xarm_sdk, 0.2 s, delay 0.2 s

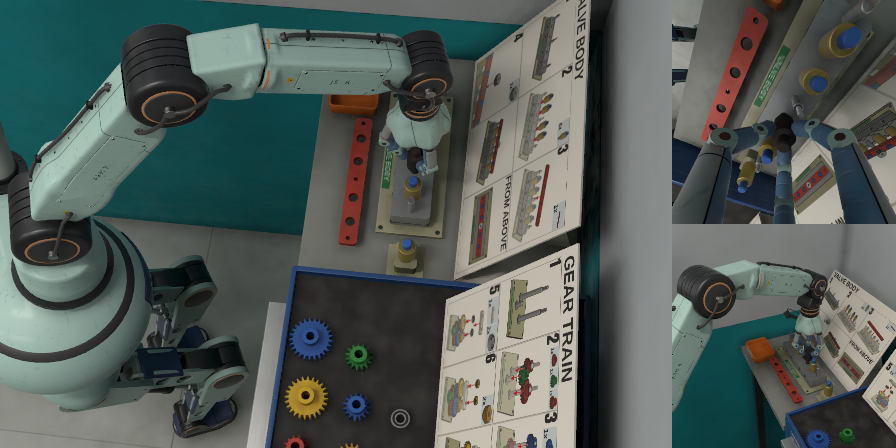R 527 -110 100, 0 0 -100, 87 -50 0, 22, tips 0 -19 147, 16 9 146, -17 10 147. Base. Camera 170 -748 1458, 13 39 -91, 92 -40 -4
arm.set_servo_cartesian([527.0, -110.3, 100.4, 179.9, 0.0, 59.9])
arm.set_gripper_position(132)
arm.move_thumb(0.0, -19.0, 146.5)
arm.move_index(16.1, 9.2, 146.3)
arm.move_middle(-16.6, 10.1, 146.6)
base.move(0.0, 0.0, 0.0)

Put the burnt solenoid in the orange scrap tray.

arm.set_servo_cartesian([495.3, -85.4, 144.9, 179.5, -1.0, 60.8])
arm.set_gripper_position(42)
arm.move_thumb(0.0, 0.0, 136.5)
arm.move_index(-6.5, -3.7, 131.8)
arm.move_middle(6.9, -5.0, 131.1)
